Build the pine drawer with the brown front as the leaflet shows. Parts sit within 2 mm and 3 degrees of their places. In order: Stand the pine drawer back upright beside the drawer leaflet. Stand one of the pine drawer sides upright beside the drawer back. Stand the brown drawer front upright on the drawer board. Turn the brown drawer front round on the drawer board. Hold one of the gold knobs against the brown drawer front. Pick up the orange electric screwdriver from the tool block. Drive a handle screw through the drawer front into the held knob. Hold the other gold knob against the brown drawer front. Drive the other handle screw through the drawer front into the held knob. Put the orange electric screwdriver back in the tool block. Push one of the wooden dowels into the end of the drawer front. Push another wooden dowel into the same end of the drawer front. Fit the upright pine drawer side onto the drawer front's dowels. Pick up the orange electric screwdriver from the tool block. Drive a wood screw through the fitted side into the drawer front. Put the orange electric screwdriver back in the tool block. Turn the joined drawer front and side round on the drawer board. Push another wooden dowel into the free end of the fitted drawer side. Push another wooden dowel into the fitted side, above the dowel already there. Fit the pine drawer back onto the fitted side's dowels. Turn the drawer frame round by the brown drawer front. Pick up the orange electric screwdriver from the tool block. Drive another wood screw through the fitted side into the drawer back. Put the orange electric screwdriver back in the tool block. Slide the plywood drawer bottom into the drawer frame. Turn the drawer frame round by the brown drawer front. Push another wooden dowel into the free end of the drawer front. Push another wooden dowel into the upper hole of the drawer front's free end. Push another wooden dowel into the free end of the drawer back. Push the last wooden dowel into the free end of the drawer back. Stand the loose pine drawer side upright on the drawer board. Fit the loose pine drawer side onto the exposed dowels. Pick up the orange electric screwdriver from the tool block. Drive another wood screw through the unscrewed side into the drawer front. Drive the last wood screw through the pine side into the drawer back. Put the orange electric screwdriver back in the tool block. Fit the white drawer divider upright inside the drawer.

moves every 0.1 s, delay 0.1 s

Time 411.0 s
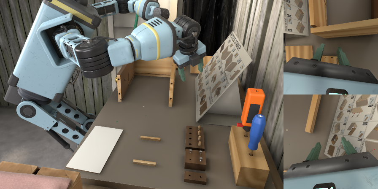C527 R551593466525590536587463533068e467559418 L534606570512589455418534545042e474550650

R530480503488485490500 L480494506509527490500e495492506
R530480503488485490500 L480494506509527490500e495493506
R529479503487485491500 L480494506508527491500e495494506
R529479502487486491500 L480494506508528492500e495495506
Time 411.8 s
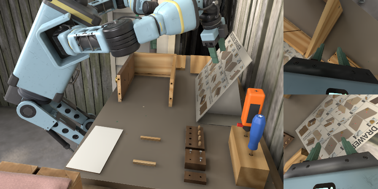C527 R576575468538591516550466580068e486548435 L517600575508595470490531595042e470543656

R520479501485485494500 L480493506508529494500
R519478501485485494500 L480493506507529495500
R518479501485486495500 L480494506507529495500
R517479501485486495500 L480494506506529496500
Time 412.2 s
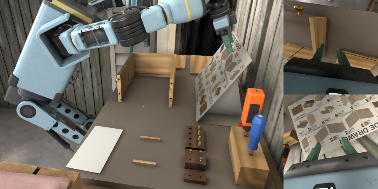C527 R585567469543590505527482594068e492542444 L508597578505597478533519592042e468541657

R515480501486486495500 L480494506506529497500e496493502
R509488500491491497500 L480494506506529497500
L480493505506530498500
R500500500 L480493505506530499500
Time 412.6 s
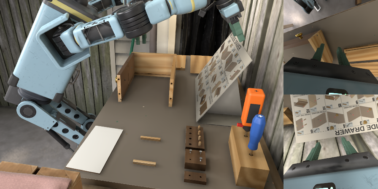C527 R591559469548587497509499600068e495538451 L499595581503599485570509571042e466539659

L480494506506530499500
L480494506506530499500e498495500
L480493506506529499500e498494499
L481493506506529499500e498495500
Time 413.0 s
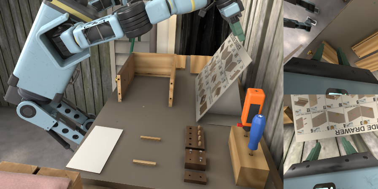C527 R591559469549587496509499600068e495538451 L491592583500600493594502533042e465538659

L482494506505527499500e498496499
L489496503503517499500
L496498501501506500500
hold
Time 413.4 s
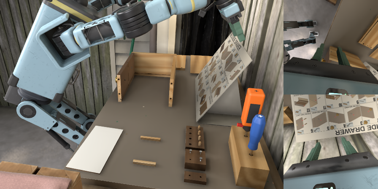C527 R591559469549587496509499600068e495538451 L484589585501600500600499498042e464537660

L500501500500500500500
L500501500
hold
B499497498
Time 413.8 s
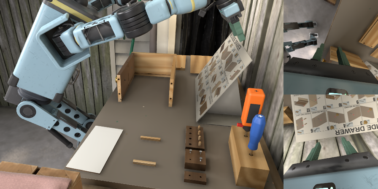C527 R591559469549587496509499600068e495538451 L484589585501600500600499496042e464537660

B498491496
B497485493
B496479490
B495474487
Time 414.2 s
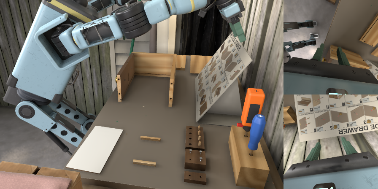C527 R590559464549587496510499600068e494538447 L484589581501600500600499496042e465537656

B495470485
B494468484
B493466483
B493465482
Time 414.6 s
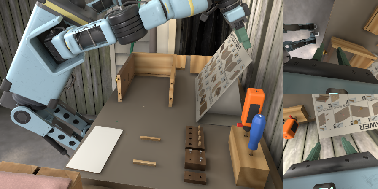C527 R586559443548587494514499599068e490538430 L486589565501600500600499491042e470537640

B493465482
B493466483
B494468484
B494472486
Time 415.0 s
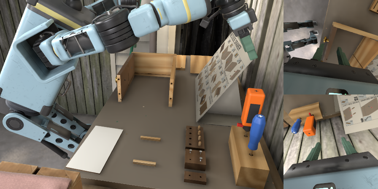C527 R580559417548587491519499598068e483538410 L486589544501600500599499486042e475537620

B495477488
B496482491
B498488494
B499494497
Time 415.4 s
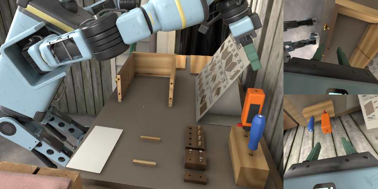C527 R575559400548587490523499597068e478538396 L486589530501600500598499482042e478537607

hold
hold
hold
hold
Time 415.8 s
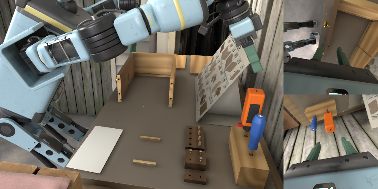C527 R575559398548587489523499597068e478538394 L486589528501600500598499482042e478537605

R500503499 L500502500
R499514500 L499513501
R498527501 L498524502500500501500
R498534500 L498519501
